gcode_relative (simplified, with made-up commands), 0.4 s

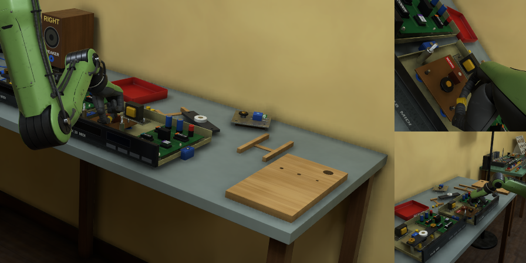R 406 -278 37, 2 -25 -97, 100 -3 3, 0, tips 18 36 106, 18 58 107, 7 43 64, -10 42 57. Base. Camera -1130 -915 682, 90 23 -37, 28 -96 8

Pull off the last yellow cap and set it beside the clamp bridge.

G91 G1 X-0.1 Y0.1 Z2.4
M100 (middle) 0.0 1.0 -1.5
